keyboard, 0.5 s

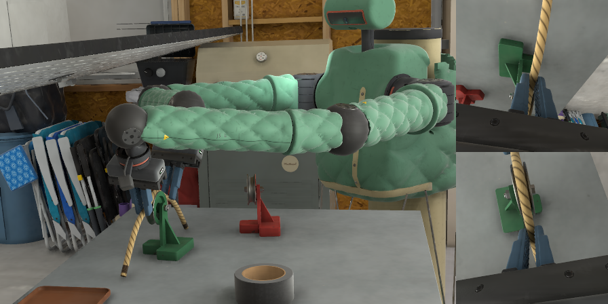R -152 388 1621, -22 88 -42, -95 -9 31, 10. L -194 387 1492, 5 91 41, -95 -9 31, 10. Camera 1306, -1 18 98, 100 4 0

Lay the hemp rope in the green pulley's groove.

R> a1 f1 s1 z35 L> r1 z37
